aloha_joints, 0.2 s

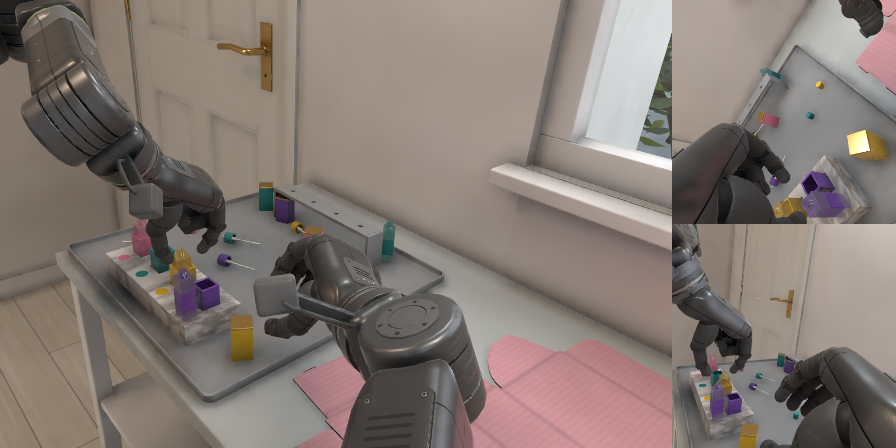R joints 57 78 -54 114 147 -38 -40, 431 -185 158, -9 71 -70, 66 57 50, 36, tips 15 21 124, 21 72 125, 4 72 125, -12 73 122, -28 75 109. L joints 115 8 -97 115 68 -102 95, 423 -9 140, 3 30 -95, -100 7 -1, 17, tips 15 -25 124, 16 -69 125, 7 -44 74, -10 -40 66, -21 -39 59. Torso joints 185. Base. Camera 149 -551 472, 62 65 -44, 74 -68 5
[1.998, 0.139, -1.685, 2.010, 1.181, -1.789, 1.650, 0.18, 0.015, -0.025, 0.124, 0.016, -0.069, 0.125, 0.007, -0.044, 0.074, -0.010, -0.040, 0.066, -0.021, -0.039, 0.059, 0.995, 1.356, -0.937, 1.997, 2.570, -0.667, -0.702, 0.38, 0.015, 0.021, 0.124, 0.021, 0.072, 0.125, 0.004, 0.072, 0.125, -0.012, 0.073, 0.122, -0.028, 0.075, 0.109, 0.185, 0.000, 0.000, 0.000]

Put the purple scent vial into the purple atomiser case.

[2.003, 0.147, -1.696, 2.003, 1.202, -1.771, 1.724, 0.18, 0.015, -0.024, 0.124, 0.015, -0.070, 0.125, 0.006, -0.044, 0.073, -0.010, -0.040, 0.065, -0.021, -0.039, 0.059, 0.994, 1.356, -0.938, 1.996, 2.570, -0.667, -0.702, 0.38, 0.015, 0.021, 0.125, 0.021, 0.072, 0.126, 0.004, 0.072, 0.125, -0.012, 0.073, 0.122, -0.027, 0.075, 0.109, 0.185, 0.000, 0.000, 0.000]
